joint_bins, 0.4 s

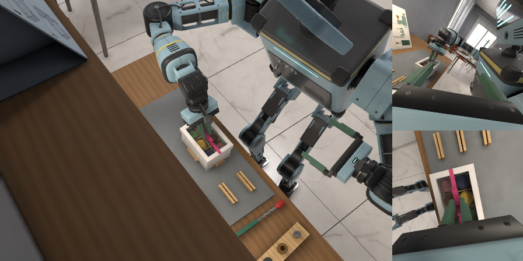R joints 114 39 -85 111 -87 77 -8, 465 -91 110, -1 31 -95, 98 -17 -7, 13. L joints 46 40 18 128 -50 82 -12, 354 220 310, -1 -100 -7, -94 -2 34, 110. Torso joints 380. Camera 1011 357 1232, -40 -36 -84, -70 71 3

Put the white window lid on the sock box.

125 130 127 131 125 126 129 0 128 128 128 128 128 128 128 255 128
